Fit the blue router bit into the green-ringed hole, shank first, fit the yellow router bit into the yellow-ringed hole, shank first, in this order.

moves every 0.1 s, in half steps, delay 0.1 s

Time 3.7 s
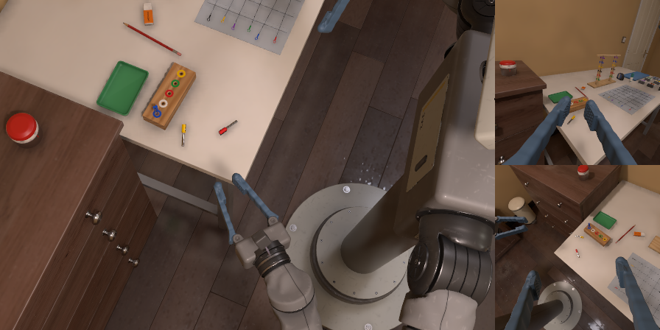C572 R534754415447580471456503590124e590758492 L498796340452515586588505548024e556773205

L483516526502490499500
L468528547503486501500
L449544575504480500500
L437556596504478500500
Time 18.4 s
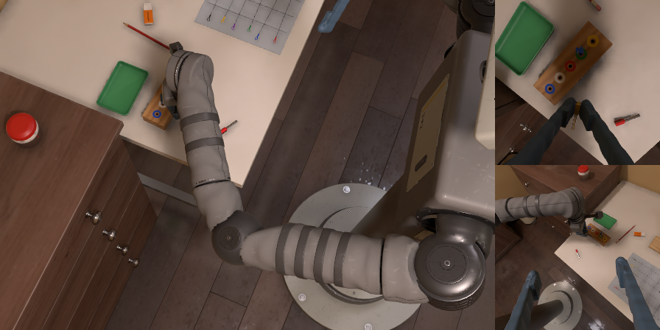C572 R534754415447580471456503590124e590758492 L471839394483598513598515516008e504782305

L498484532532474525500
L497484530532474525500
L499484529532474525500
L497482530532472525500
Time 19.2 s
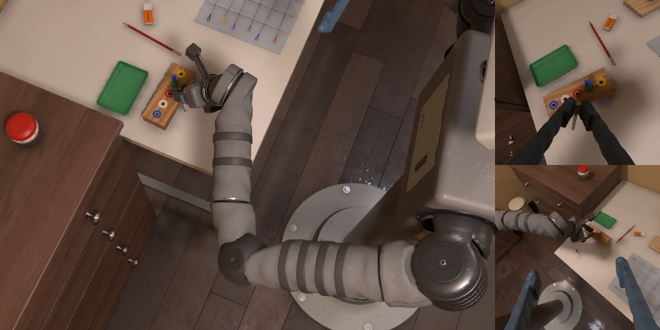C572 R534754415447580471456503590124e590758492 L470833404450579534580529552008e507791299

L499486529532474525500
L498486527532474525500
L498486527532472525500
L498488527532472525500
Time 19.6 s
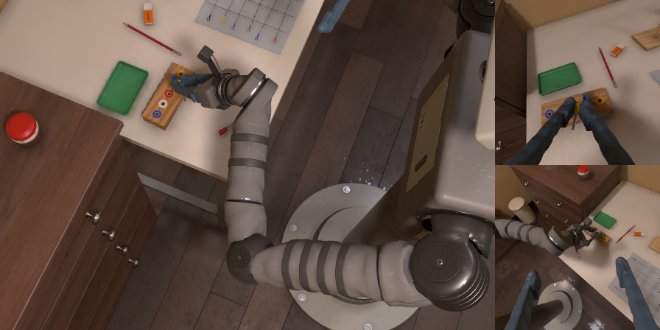C572 R534754415447580471456503590124e590758492 L470831409433564538567528569008e511797300

L499490526530472526500
L499490526530474526500
L499490526530474526500
L499490526532474525500
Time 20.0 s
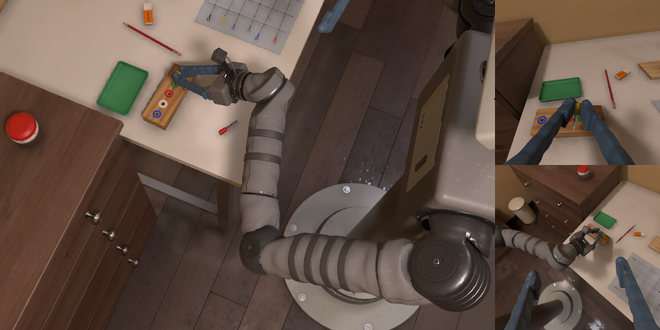C572 R534754415447580471456503590124e590758492 L469829414417544535548522585008e519806308

L498490524533472527500
L500490523532472525500
L500490523530474526500
L499490522529476525500
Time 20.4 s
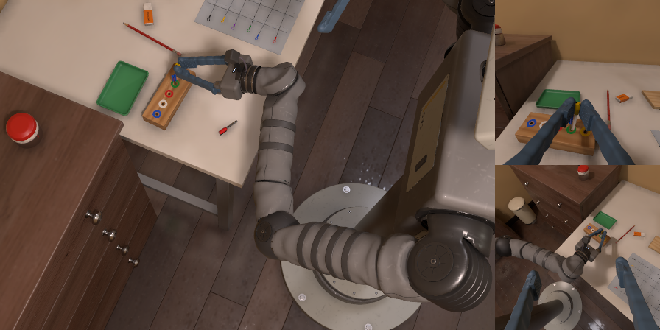C572 R534754415447580471456503590124e590758492 L469827418407524527530511595008e527811317

L500496519525478522500
L502508515519482516500
L502524511514486512500
L501534506
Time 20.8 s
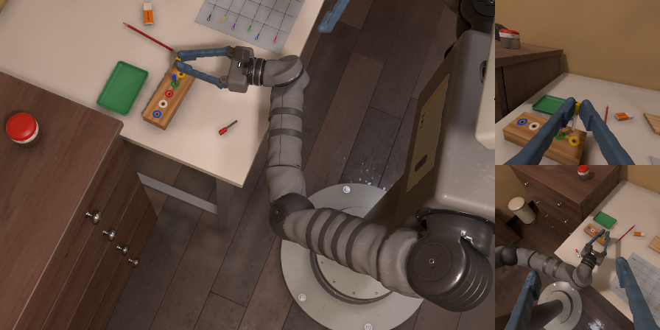C572 R534754415447580471456503590124e590758492 L469827421402511519519502598008e533813325

L499536503
L501526502
hold
L500504500
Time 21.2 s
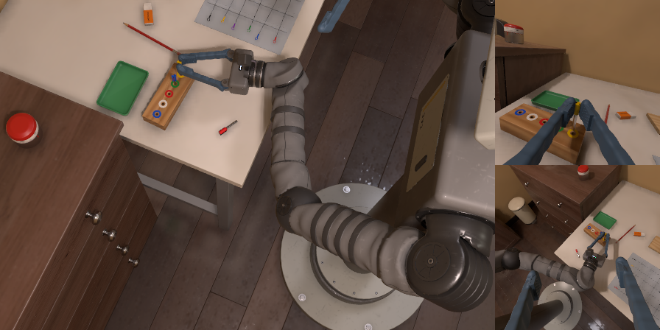C572 R534754415447580471456503590124e590758492 L469833422402509517517500599008e537814328

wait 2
L498504501502500499500
L499508503
L501508502502500499500
L501506502
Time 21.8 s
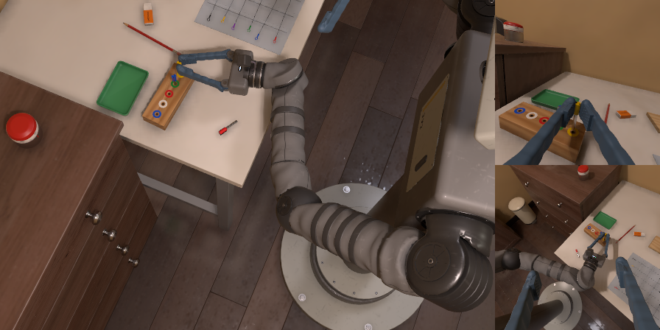C572 R534754415447580471456503590124e590758492 L469833422402509517517499599008e537814329

L500504500
L500506500
L500506500
L500508500
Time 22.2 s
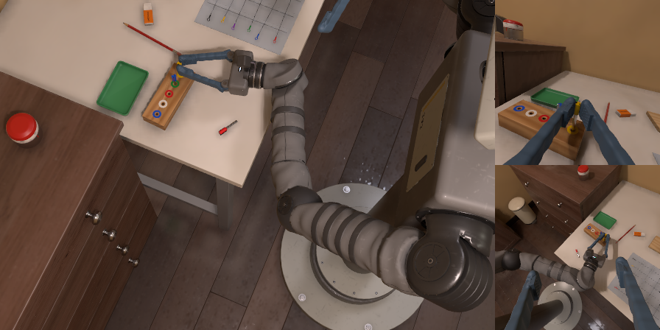C572 R534754415447580471456503590124e590758492 L469834422402509517517499599008e537814329

hold
hold
hold
L500506500
L500510500
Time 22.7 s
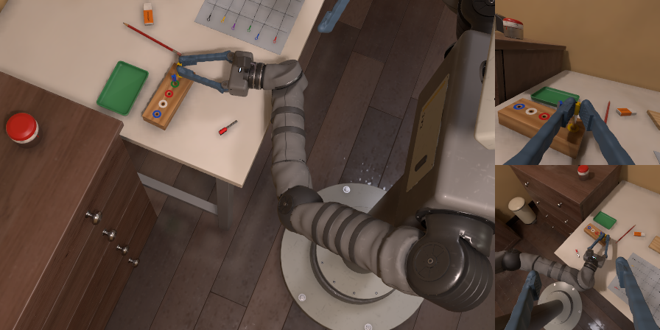C572 R534754415447580471456503590124e590758492 L469835422402509517517499599008e537814329

L500514500
L500512500
hold
L500504500
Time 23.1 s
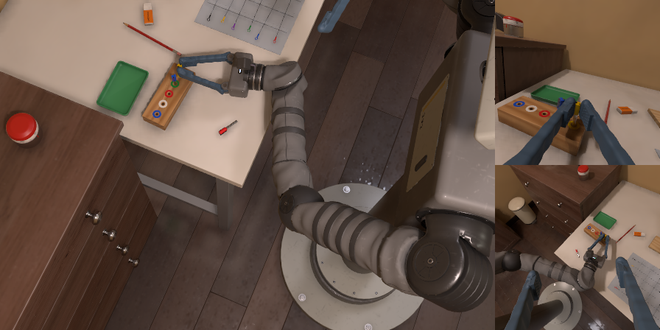C572 R534754415447580471456503590124e590758492 L469837422402509517517499599008e538814329

hold
hold
L500502500500500500510
L500502500500500500508
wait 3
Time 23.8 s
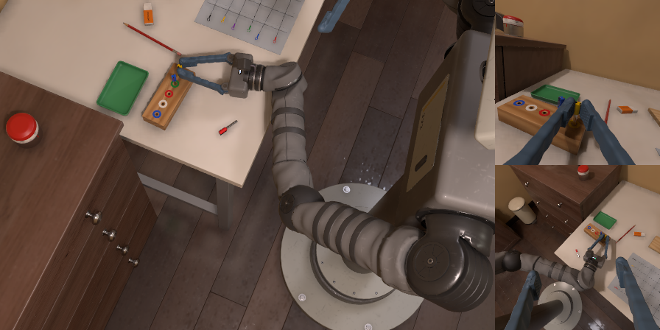C572 R534754415447580471456503590124e590758492 L469838422402509517517499599016e538814329

hold
L507496500
L520488498
L529474494
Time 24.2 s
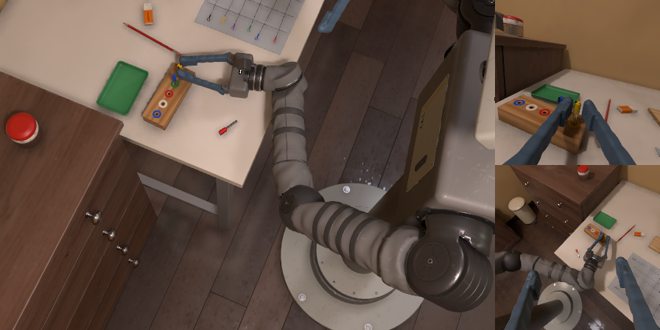C572 R534754415447580471456503590124e590758492 L470837422402509517517499599016e538815329

L537460492
L537452492
L535448493
L531452493
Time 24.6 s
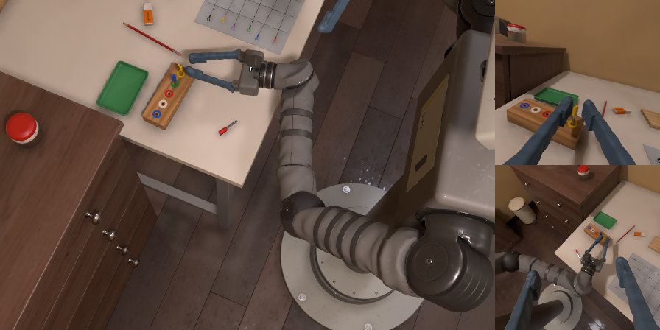C572 R534754415447580471456503590124e590758492 L476831421402509517517499599016e539816327

L525460494
L517474497
hold
L503494501
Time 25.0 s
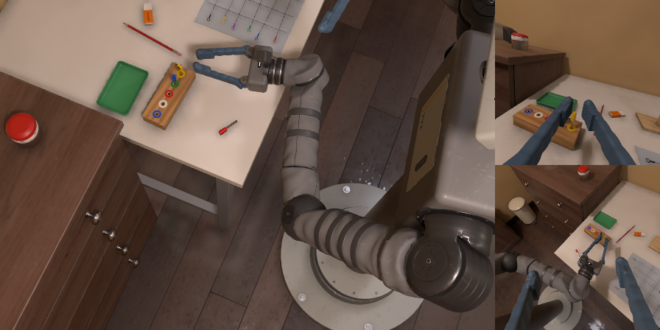C572 R534754415447580471456503590124e590758492 L480824420402509517517499599016e540818325

hold
hold
hold
L503492486500500500540
L506484471500500500540
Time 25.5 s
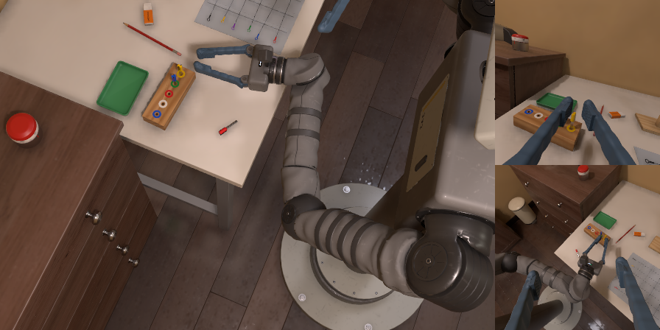C572 R534754415447580471456503590124e590758492 L480824420402509517517499599016e540818326

L511472449500500500540e487514454
L513464436500500500540e485516444
L517458427500500500540e488518437
L517456424e492518437
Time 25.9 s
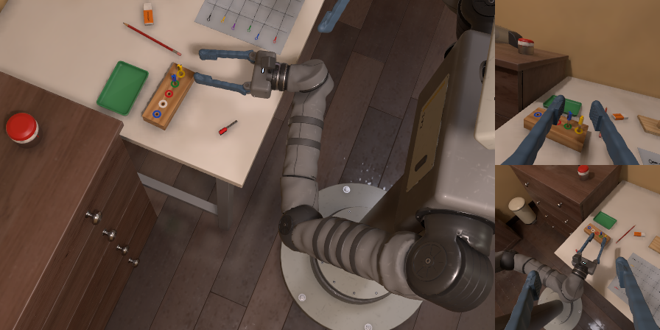C572 R534754415447580471456503590124e590758492 L482820413402509517517499599055e538820319

L516460430
L512464439
L509474453
L507480465
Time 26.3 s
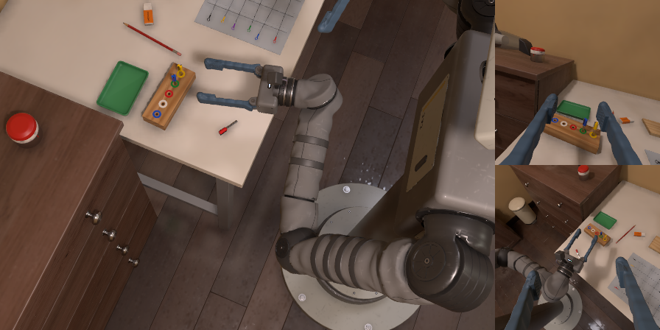C572 R534754415447580471456503590124e590758492 L485813401402510518518499598070e537823308

hold
L502494492
hold
hold
